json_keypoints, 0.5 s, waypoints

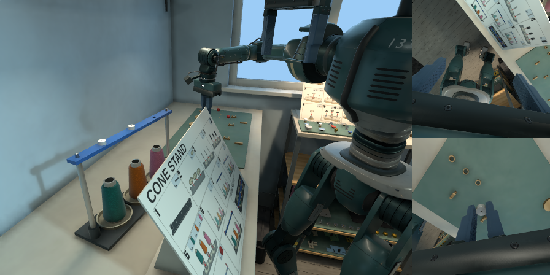R 304 -466 988, 0 -2 -100, 33 -94 2, 16. L 352 -9 1257, 0 0 -100, 0 -100 0, 110. Base. Camera 689 363 1295, -38 -82 -42, -91 41 3
{"right": {"points": [304.6, -463.8, 1108.3, 298.6, -449.4, 988.0, 310.4, -483.4, 988.7]}, "left": {"points": [351.8, -8.9, 1377.2, 351.9, -73.9, 1257.2, 351.8, 56.1, 1257.2]}, "base": [0.0, 0.0, 0.000]}

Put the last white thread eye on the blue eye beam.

{"right": {"points": [448.5, -366.7, 1213.6, 443.8, -355.3, 1093.3, 453.4, -382.6, 1093.8]}, "left": {"points": [352.1, -8.7, 1377.2, 352.1, -73.8, 1257.2, 352.0, 56.2, 1257.1]}, "base": [-0.1, 0.0, 0.000]}
